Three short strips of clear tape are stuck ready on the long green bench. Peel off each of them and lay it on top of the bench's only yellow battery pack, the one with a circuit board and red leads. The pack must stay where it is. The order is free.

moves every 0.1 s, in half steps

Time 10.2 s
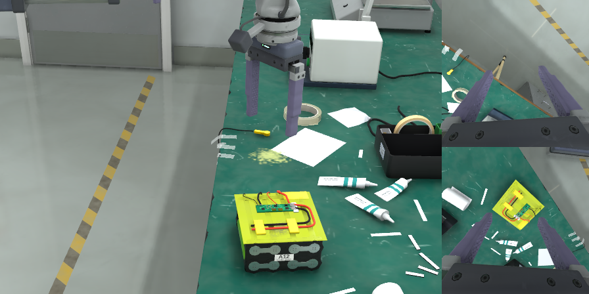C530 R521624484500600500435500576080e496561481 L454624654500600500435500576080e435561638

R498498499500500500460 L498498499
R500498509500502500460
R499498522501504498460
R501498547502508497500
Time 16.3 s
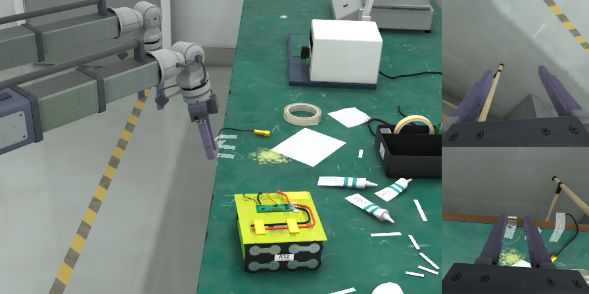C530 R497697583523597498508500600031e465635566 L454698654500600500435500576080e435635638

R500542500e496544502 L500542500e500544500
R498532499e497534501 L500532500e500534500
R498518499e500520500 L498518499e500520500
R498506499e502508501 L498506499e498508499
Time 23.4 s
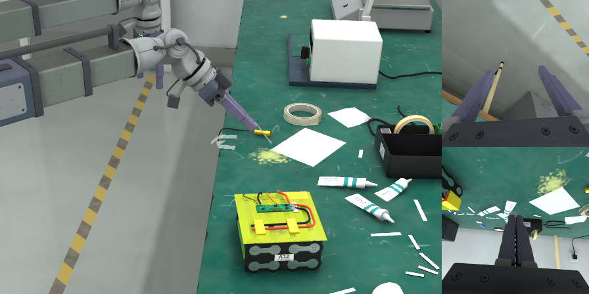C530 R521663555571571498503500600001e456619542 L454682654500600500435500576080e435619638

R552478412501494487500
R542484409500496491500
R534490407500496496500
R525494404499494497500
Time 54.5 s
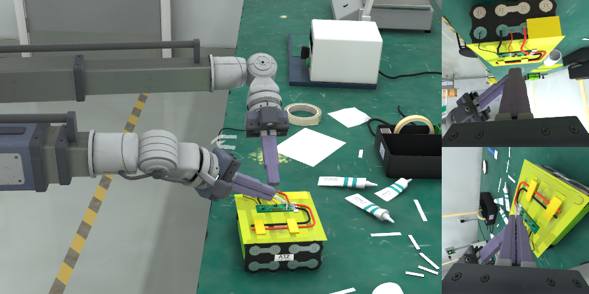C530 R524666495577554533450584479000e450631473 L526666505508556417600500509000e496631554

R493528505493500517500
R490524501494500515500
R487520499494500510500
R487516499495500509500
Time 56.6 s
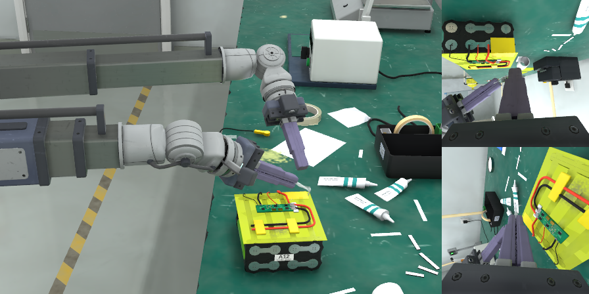C530 R536664504579551534453586480000e460631480 L541666520524555420596500529000e501631566

R540500534499500502500
R528500527
R517500519
R508498509
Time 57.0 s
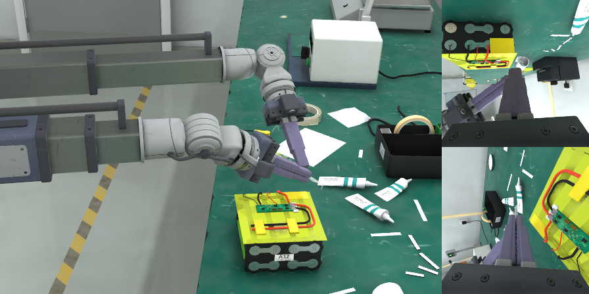C530 R542664509579552533452585479000e468631485 L541666520524555420596500529000e501631566

R502498504500500500500
hold
hold
hold
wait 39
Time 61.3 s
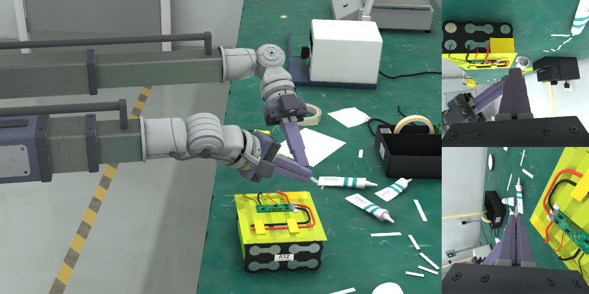C530 R543664509579552533452585479000e468631485 L541666520524555420596500529000e501631566

hold
hold
hold
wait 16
R498498503499492502500
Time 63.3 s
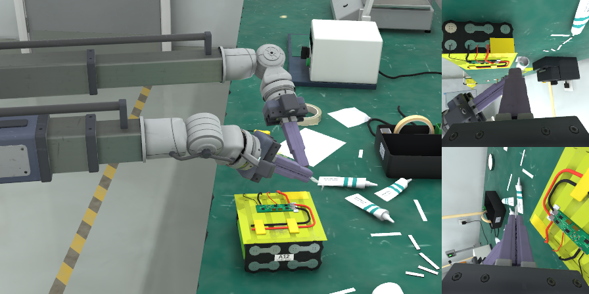C530 R543664510578552534452585479000e468631485 L541666520524555420596500529000e501631566

R502500505499484502500
R503502506499474502500
R501502507498466503500
R496504502498462503500
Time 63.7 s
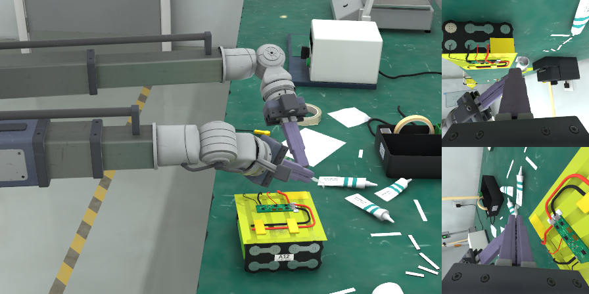C530 R543666511569554549456584468000e474631479 L541666520524555420596500529000e501631566

R492506498497464505500
R490512497494474506500
R489516499492486509500
R489518499492494509500
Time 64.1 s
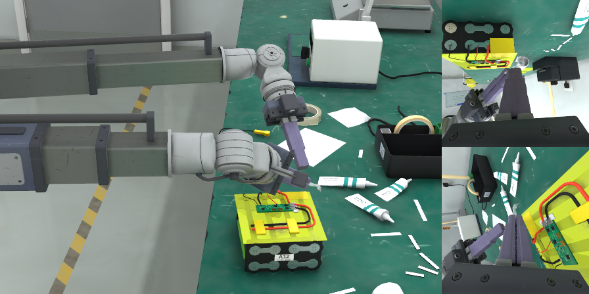C530 R541669510557559557458580458000e480631474 L541666520524555420596500529000e501631566

R489514499492498507500
R487508499
R484502500
R484500500499500502500
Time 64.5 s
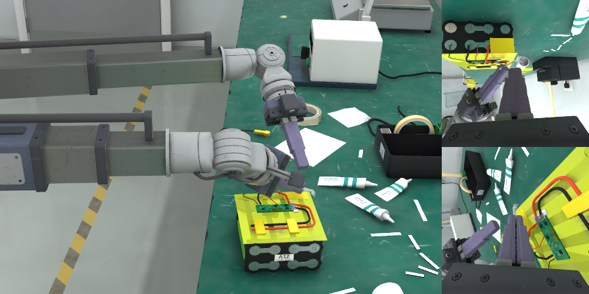C530 R539671510555563555456578455000e480631474 L541666520524555420596500529000e501631566

R487502499498500503500
R488504500
R491502500496500502500
hold
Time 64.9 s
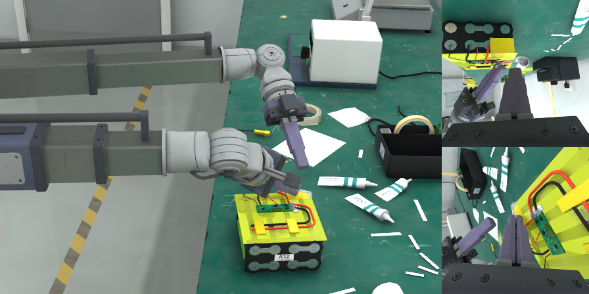C530 R537672509554565554454576454000e478631474 L541666520524555420596500529000e501631566

R497498501
R497496501500500500500
hold
L498496499
R500492500501500498500 L503498495500496500500
R503488502502500497500 L507500488503494499500
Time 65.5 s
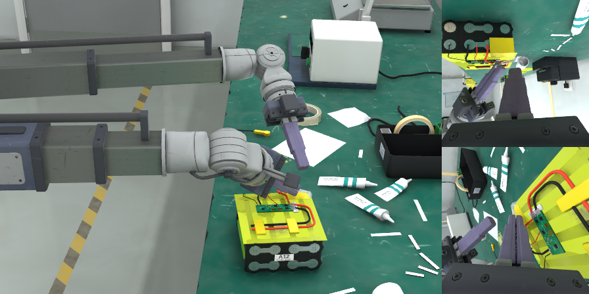C530 R537672509554564555455577455000e478631474 L542666520525555421595500530000e501631565

R508484502506500494500 L514504480504490500500
R511482501506502494500 L519506474503486502500
R511488501 L519506470505484503500
R510494503501500498500 L517506470506486501500
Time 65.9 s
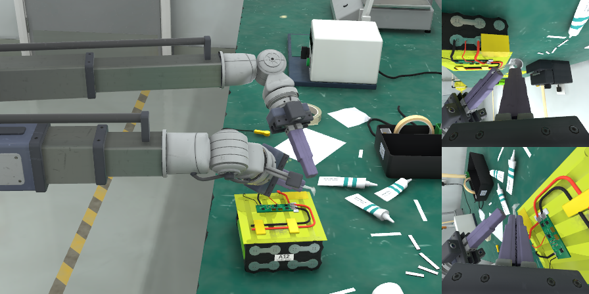C530 R539669510557560556457580457000e479631474 L546668514531558425592500539000e501631558

R505500503499498502500 L512508479506492501500
R502504501496500502500 L507508483505496503500
L504506489503498502500
L499502493503500502500
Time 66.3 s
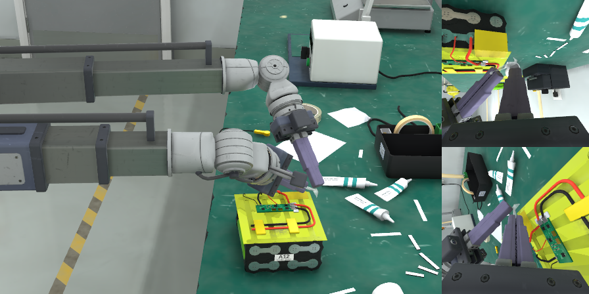C530 R540670510556562555456579456000e480631474 L548670510534562429590500543000e502631552

L499500497
hold
hold
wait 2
R497498501499498502500 L500502504504500500500
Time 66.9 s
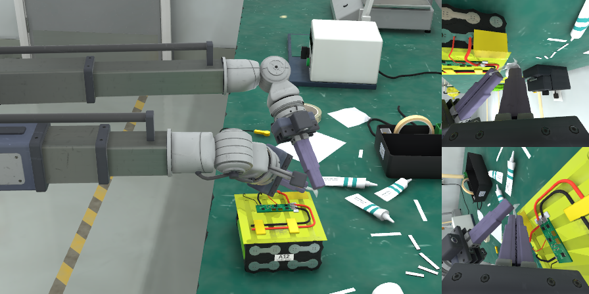C530 R540670510556562555456579456000e480631474 L548671509533562429591500542000e502631551

R496500502 L501508507506500501500
R498502503498500503500 L502508505508500502500
R498502503 L499508502505500503500
R497500501 L497506501503500502500
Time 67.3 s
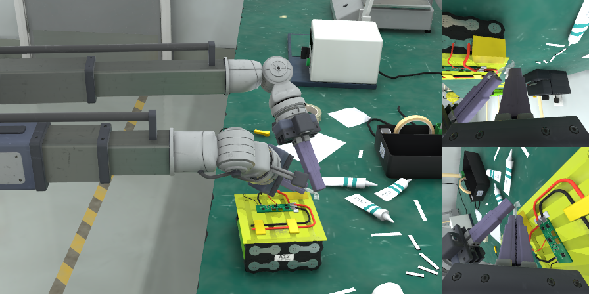C530 R540671510554563555455577455000e481631475 L549673510532566432591500542000e504631551

R496500500 L496502500503500502500
R493498501499500502500 L494498499
R491498500 L491498500
R491498500 L491498500
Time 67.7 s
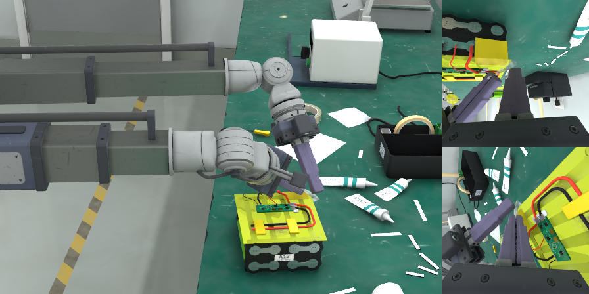C530 R539672510554564555454577455000e481631475 L548674510531568433591500542000e503631550

R491498500 L491498500
R491498500 L491498500
R491498500 L488500500502500501500
R493498501 L488502500
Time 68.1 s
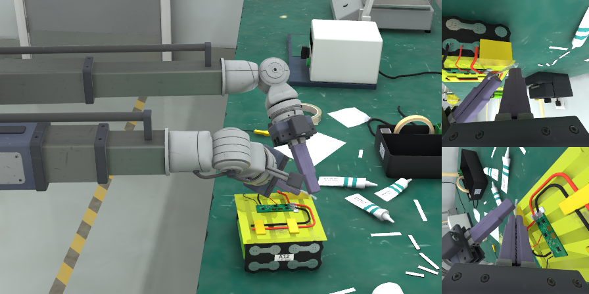C530 R538672510554564555454577455000e479631474 L546674510531568434591500542000e501631549

R493496501 L491500500
R493496501 L491500500503500499500
R493498501 L491500500
R496498500 L493498501500500500500
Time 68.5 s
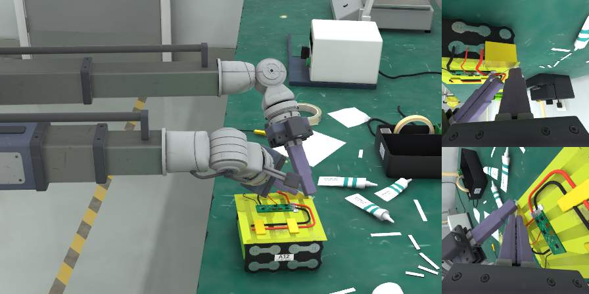C530 R537672510554564555454577455000e478631474 L544675510531569435591499542000e500631548

hold
L499498502
hold
hold
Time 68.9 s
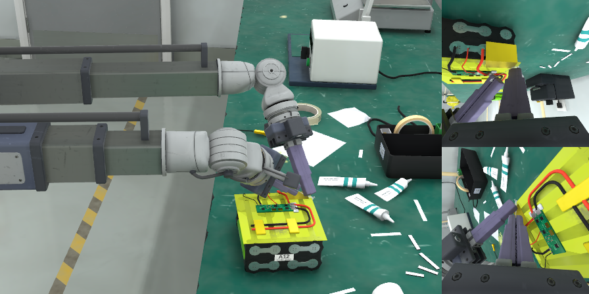C530 R537672510554564555454577455000e478631474 L544675510531569435591500543000e500631549

R497500501498500499500
R497504501497500501500
R498506503496500502500
R499506502496498502500
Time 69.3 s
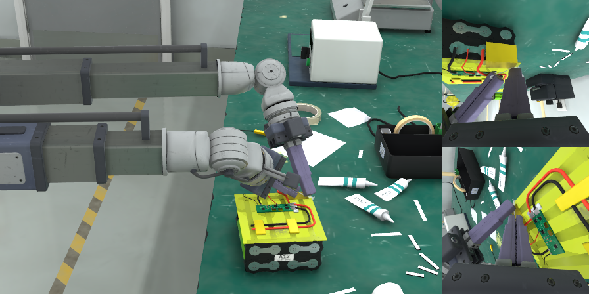C530 R537673510553566553453575453000e478631475 L544675510531569435591500543000e500631549

R499502502496498502500
hold
hold
hold
hold
